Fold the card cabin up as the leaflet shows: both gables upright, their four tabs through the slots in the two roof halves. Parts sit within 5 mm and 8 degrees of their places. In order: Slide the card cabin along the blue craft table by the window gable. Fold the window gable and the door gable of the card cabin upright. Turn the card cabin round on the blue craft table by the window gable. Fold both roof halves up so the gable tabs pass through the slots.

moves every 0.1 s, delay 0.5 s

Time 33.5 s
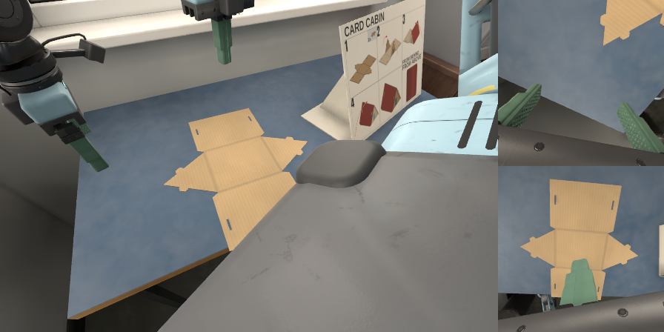C553 R489550354500600500577500564000e563490333 L430569315500600500564500423104e421526239

B493519449
B491523441
B491524437
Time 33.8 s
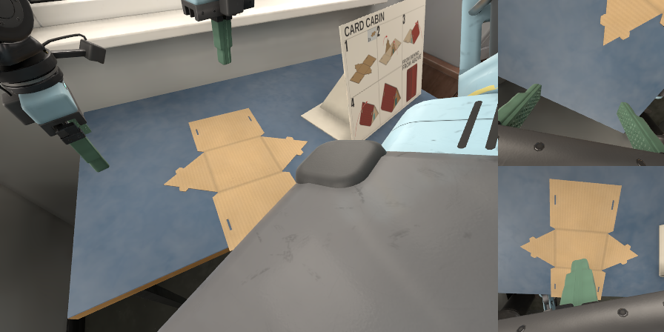C553 R489550354500600500577500564000e563490333 L431569315500600500564500423104e421526239

B492523440
B493520448
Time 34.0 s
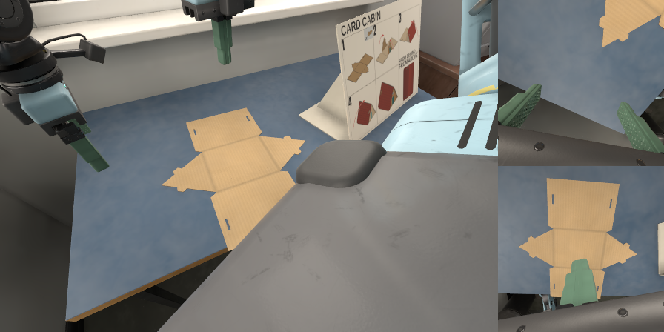C553 R489550354500600500577500564000e565490331 L431570315500600500564500423104e422526240

B494514461
L500500501 B497508477
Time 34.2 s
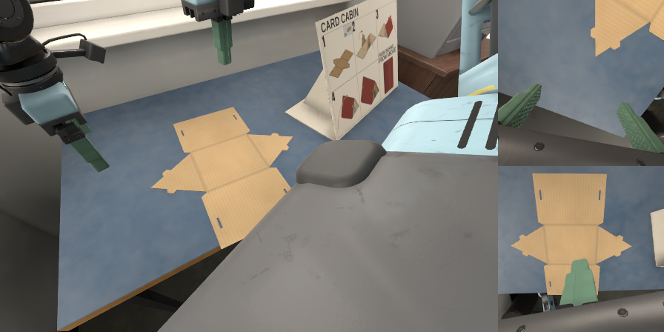C553 R489550354500600500577500564000e563490333 L431569315500600500564500423104e421526239

hold
hold
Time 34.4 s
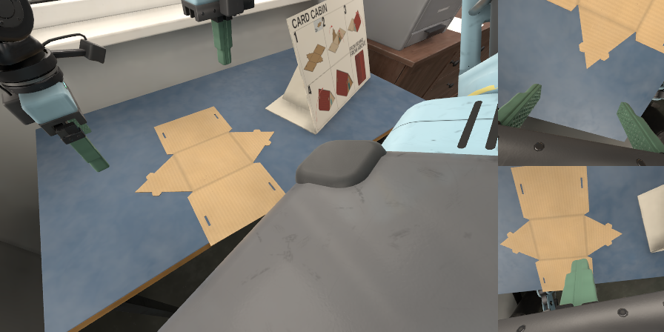C552 R489550354500600500577500564000e563490334 L431569315500600500564500423104e421526239

hold
hold
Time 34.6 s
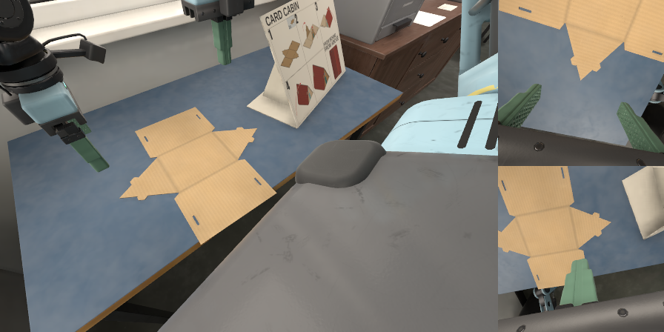C552 R489550354500600500577500564000e563490334 L431569315500600500564500423104e421526239

hold
L500511498
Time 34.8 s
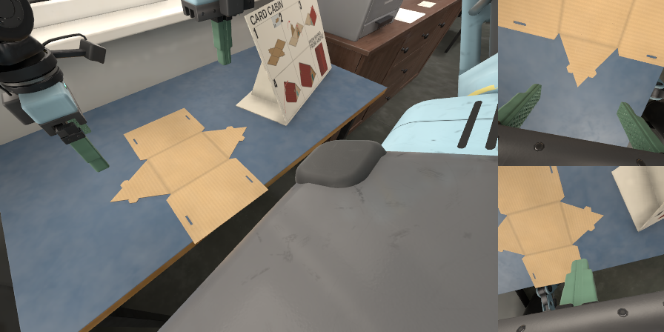C552 R489550354500600500577500564000e563490334 L430569315500600500564500423104e421526239

L499523498
L499533498
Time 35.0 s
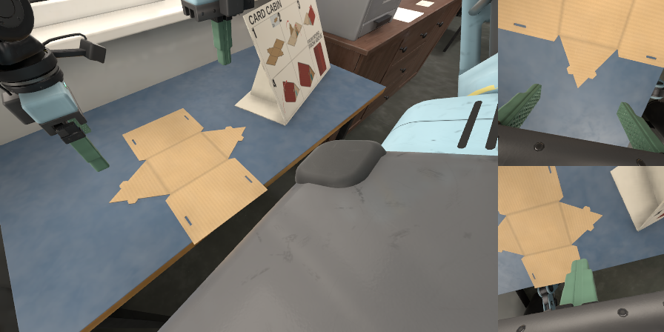C553 R489550354500600500577500564000e563490333 L431569315500600500564500423104e422526239

L500538498
L500542499
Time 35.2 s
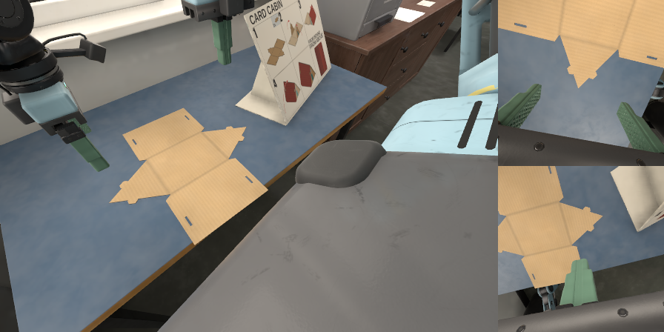C553 R489550354500600500577500564000e563490333 L431569315500600500564500423104e421526239

L500540500e498519500
L500533500e499514499
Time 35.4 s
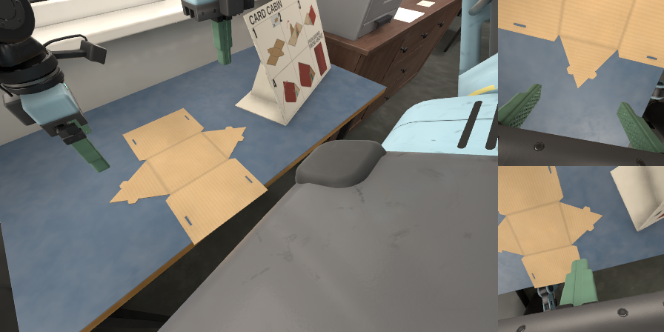C553 R489550354500600500577500564000e563490333 L431571315500600500564500423104e421527239

L500523500
L500512500
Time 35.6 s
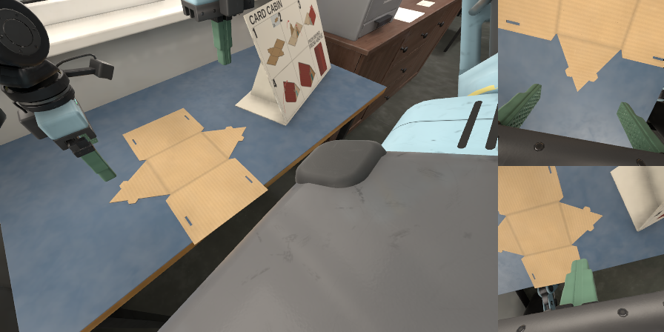C553 R489550354500600500577500564000e563490333 L430578314500600500564500423104e419531238

hold
hold
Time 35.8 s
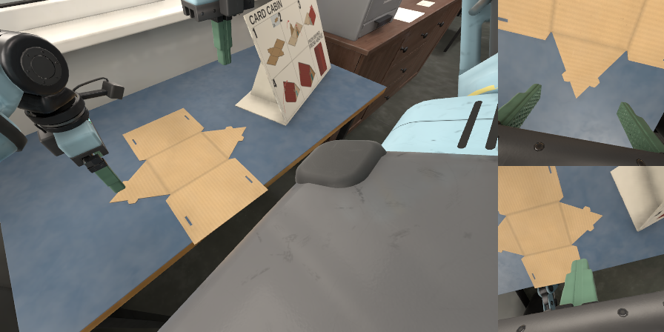C553 R489550354500600500577500564000e563490333 L430587314500600500564500423104e418536238

L501509499
L501518499501500499500
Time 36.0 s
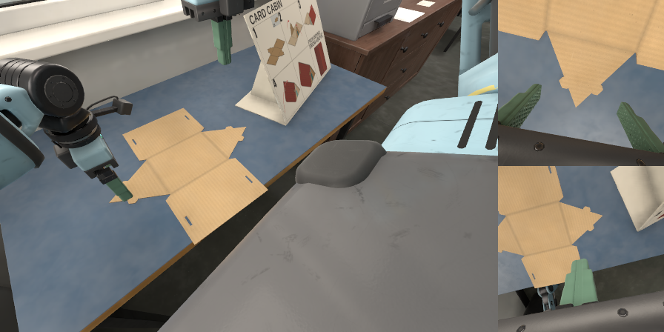C553 R489550354500600500577500564000e563490333 L430595314500600500564500423104e418539238

L500519500
L500514500
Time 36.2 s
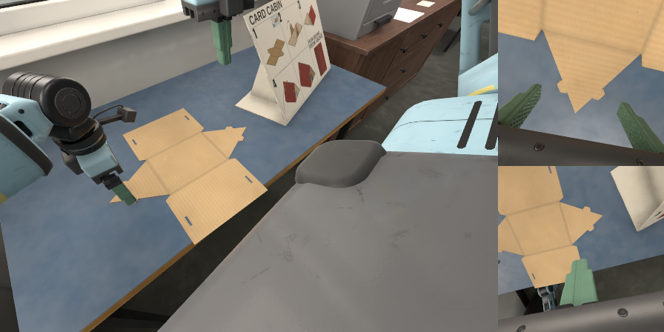C553 R489550354500600500577500564000e563490333 L430598314500600500564500423104e418541238

L500509500
L500506500
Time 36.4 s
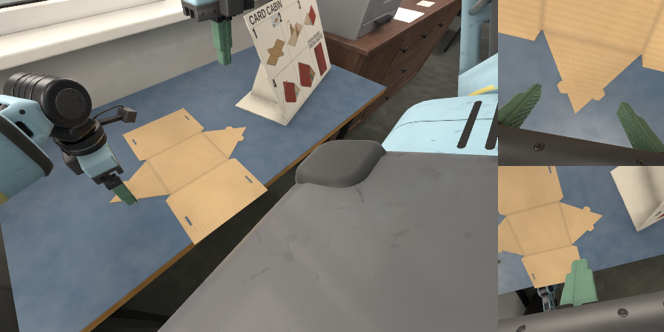C553 R489550354500600500577500564000e563490333 L430598314500600500564500423104e418541238

hold
L500503499499500500464
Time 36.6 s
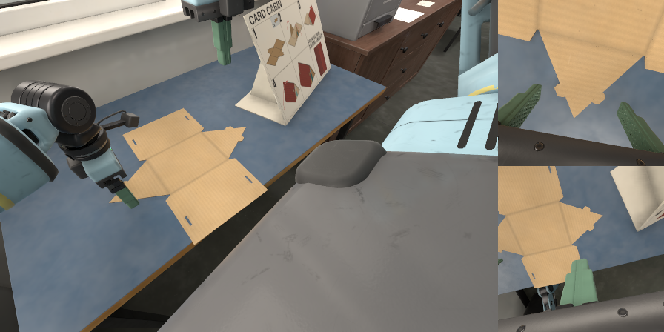C553 R489550354500600500577500564000e563490333 L431603314500600500564500423104e418544237

hold
hold
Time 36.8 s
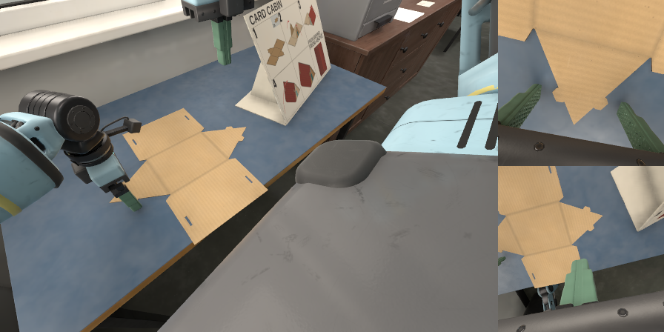C553 R489550354500600500577500564000e563490333 L431605314501600501564500423104e418545237

L501504500
hold
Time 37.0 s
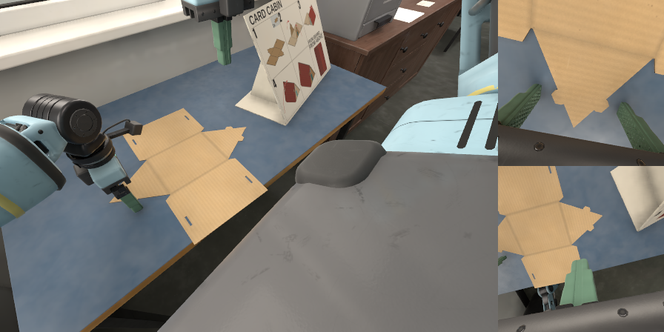C553 R489550354500600500577500564000e563490334 L430606314500600501564500423103e418546238

hold
hold
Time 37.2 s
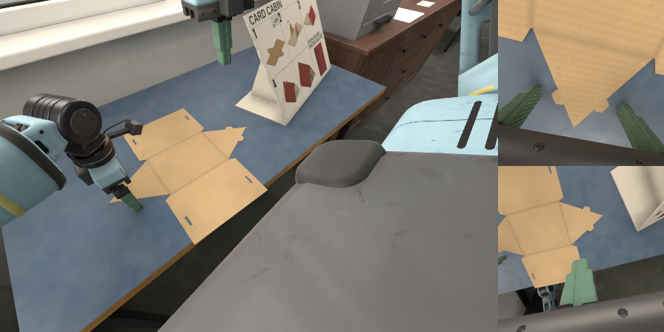C553 R489550354500600500577500564000e563490334 L430606314500600501564500423095e418546238

hold
hold
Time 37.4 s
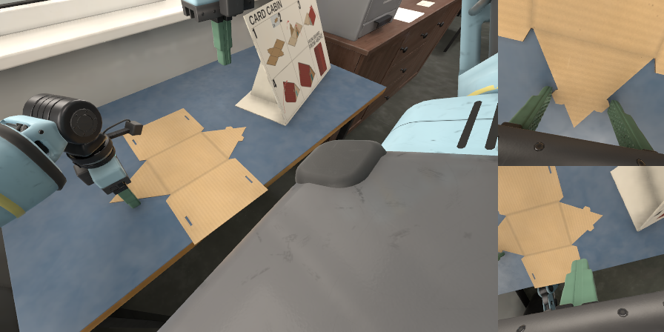C553 R489550354500600500577500564000e563490334 L430606314500600501564500423076e418546238

hold
R500505500 L497502493
R500511500 L492500486
R500516499 L483499476e477496479
R499518498 L479499468e471495470
R499520498 L477500464e470497466
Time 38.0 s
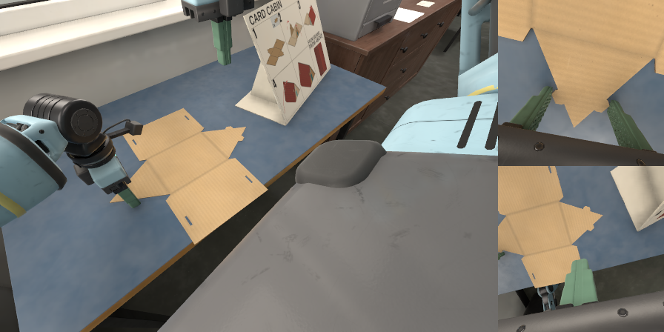C552 R489550354500600500577500564000e563490334 L430606314500600501564500423076e418546238

R500520499 L478499466e474498466
R501520499 L483500474e482499474
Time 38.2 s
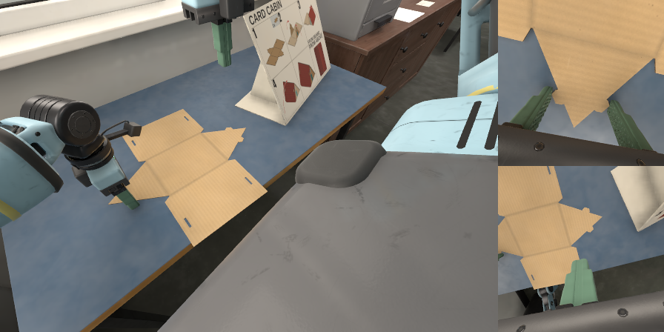C553 R489552354500600500577500564000e563490334 L429606311500600501564500423076e415546235

R500520499 L489500484
R500520499 L495500492
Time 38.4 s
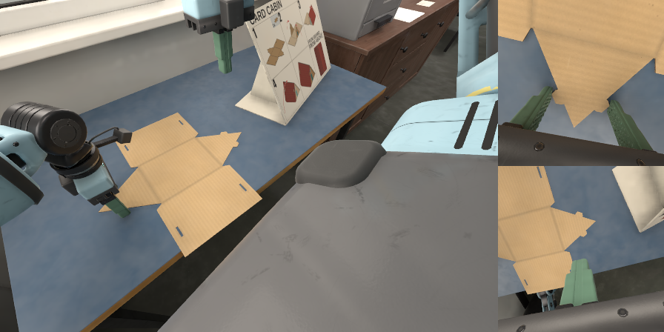C553 R489555354500600500577500564000e563491334 L425606306500600500564500423076e412545232

R500520499 L498500498500500500528
R500520499
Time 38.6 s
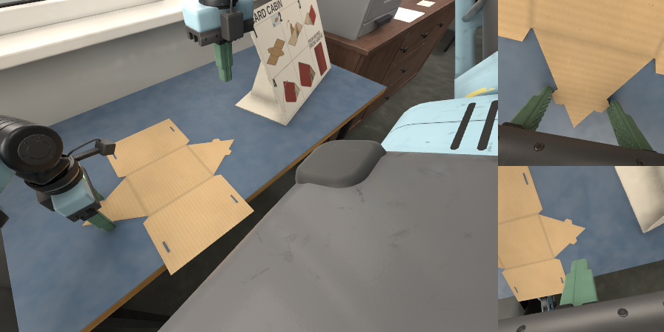C553 R489561353500600500577500564000e563492336 L419606297500600500564500423076e403544221

R500519499 L500498500
R500519500 L500491500
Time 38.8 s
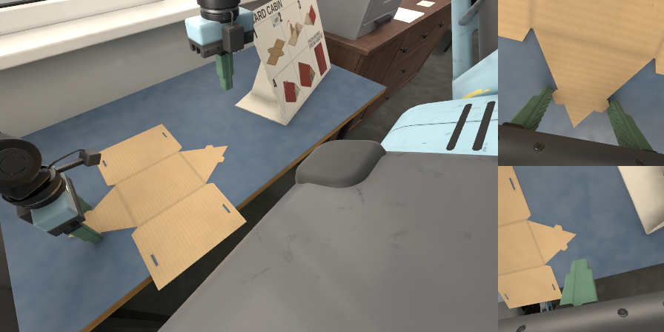C553 R489565353500600500577500564000e563494337 L417606293500600500564500423076e400544217

R500520500 L499485500500497500460
R500520500 L496488497500486500460
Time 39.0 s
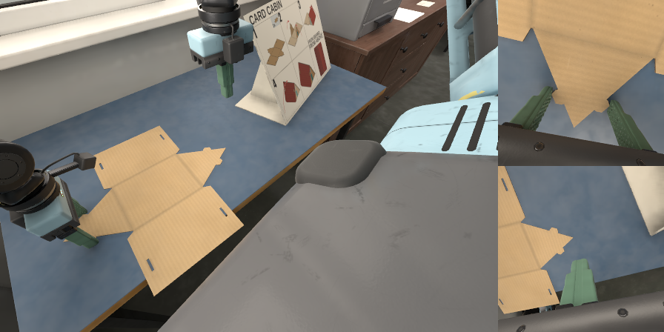C553 R489570353500600500577500564000e562495337 L416606292500600500564500423079e400544216

R500520499 L493494494500473500460
R500519499 L489496491500462500460e494497490
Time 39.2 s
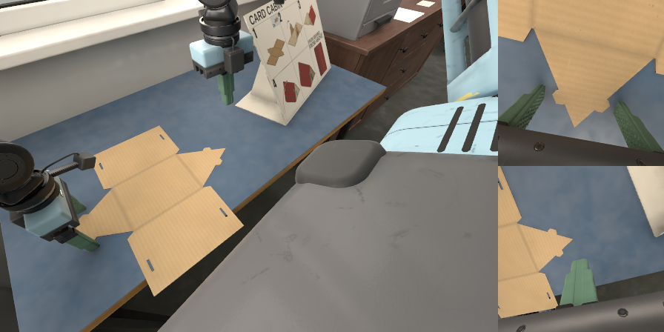C553 R489573352500600500577500564000e562496338 L416606292500600500564500423101e400544216

R500519500 L487496490500456500460e494495490
R499520500500500501500 L487496490500454500460e494495489
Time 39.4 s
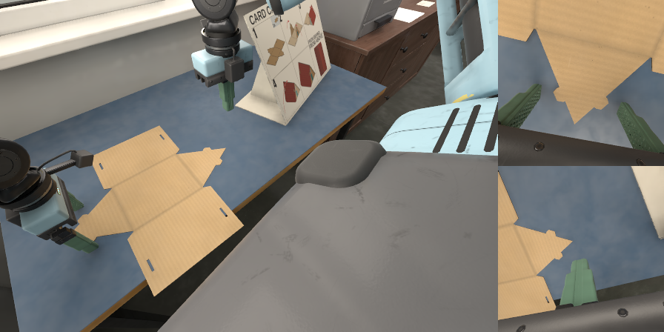C553 R489577352500600500577500564000e561497339 L416603292500600501565500424104e400543216

R500520500 L488496489500454500460
R500520500 L487496489500454500500
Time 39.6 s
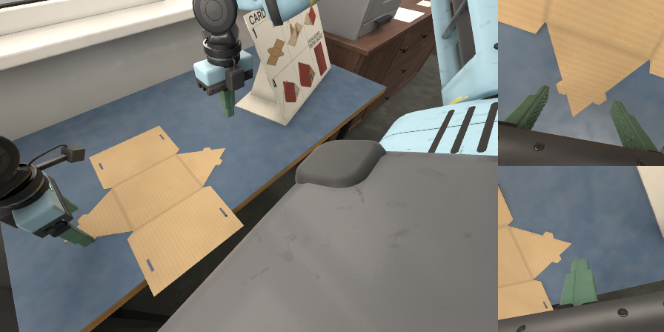C553 R489583352500600500577500564000e560499340 L415601291500600501579500439069e399542215

R500519500 L487495489500455500500
R500515500 L489497490499459500500e496496490
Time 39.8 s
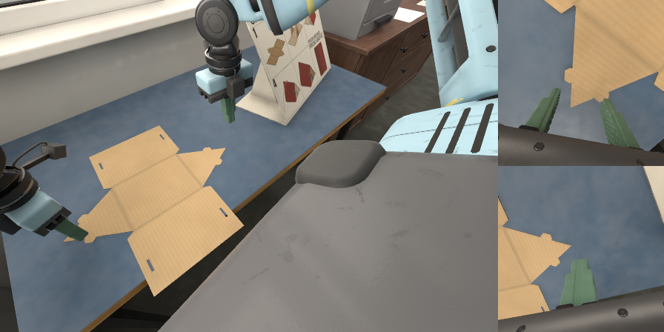C553 R489586352500600500577500564000e559500340 L412600289500600501592500460048e398541213

R500511500 L491497493499467500500
L495498496500481501500
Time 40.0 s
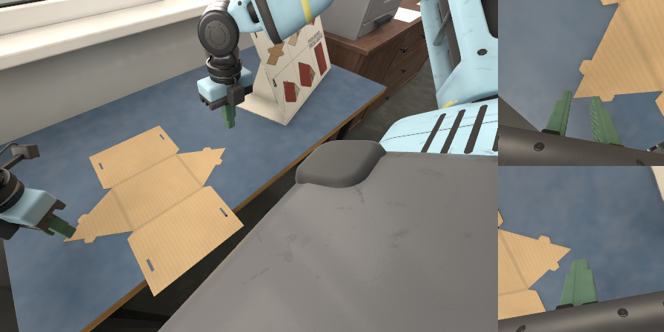C553 R489590352500600500576500564000e558501341 L410599287500600501600500494019e397540211

R500502500
L500500500500499500500
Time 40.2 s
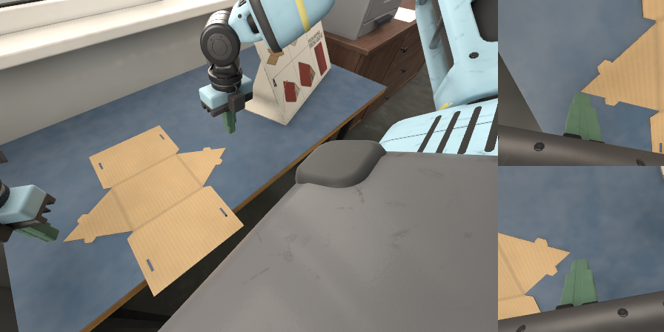C553 R489595352500600500576500564000e557503342 L407598284500600501596500529000e395540208

hold
R500502500 L500502500
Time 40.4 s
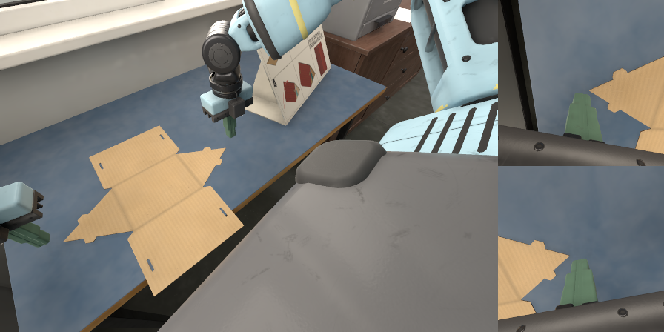C553 R489598352500600500576500564000e556504343 L405597282500600500583500555000e394540206

R500511501 L501511499
R500520501500500499500e495512505 L501520499
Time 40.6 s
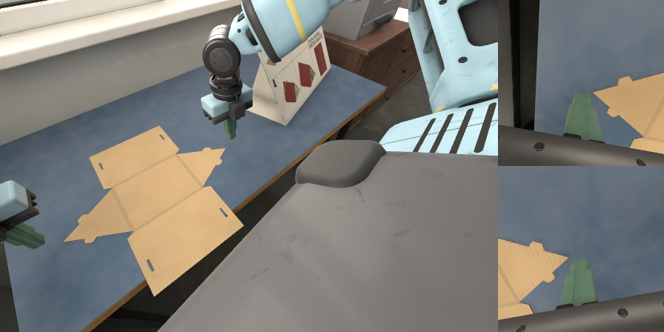C553 R489599352500600500576500564000e555505343 L404597282499600500577500564000e394539205

R500520500e497515506 L500520500
R499514500e501512505 L500515500
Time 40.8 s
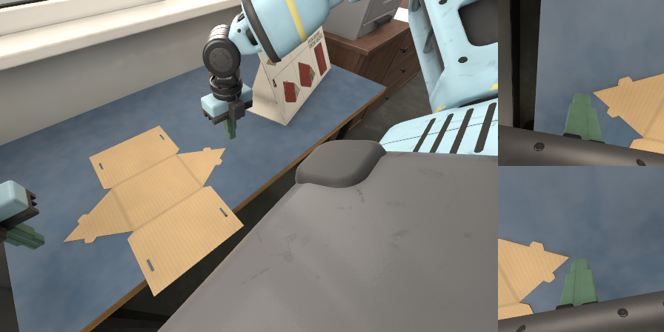C553 R489599352500600500576500564000e555505343 L404597282500600500576500565000e394539205

R500509500 L500509500
R500507500 L501507500500500499500
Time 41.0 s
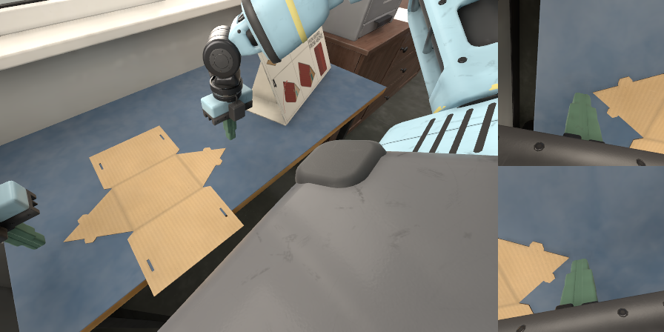C553 R489600352499600500576500564000e555505343 L404598282500600500577500564000e394540205

L500504500
hold
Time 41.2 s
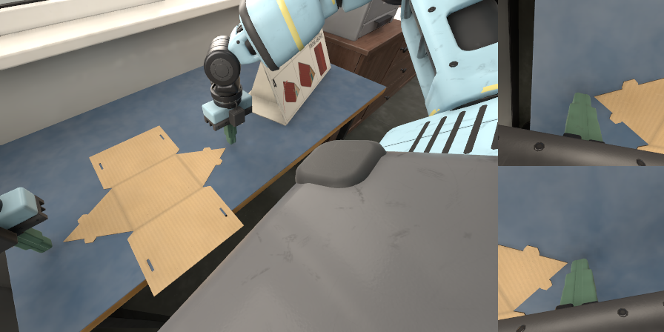C553 R489605352501600500576500565000e554507344 L404603281500600500577500564000e394542205

hold
R498503498 L502503502
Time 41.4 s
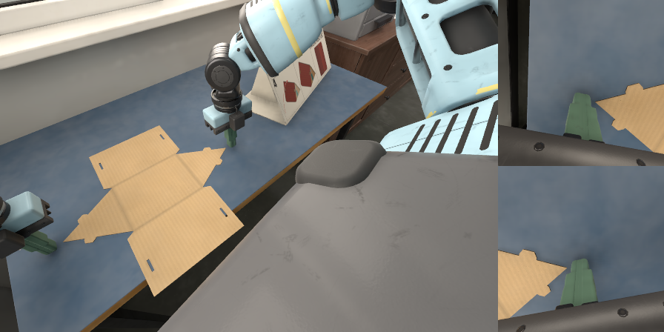C553 R489608352500600500576500564000e554511346 L404606281500600500577500564000e394544205

R496502496 L504502505
R493501494 L507501507
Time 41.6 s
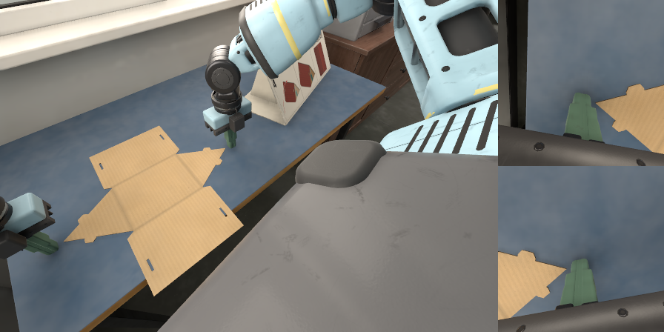C552 R489608353500600500576500564000e553511346 L403606282500600501576499564000e394544205

R492501494 L508501507
R495501496 L505501505
R498500498 L502500502
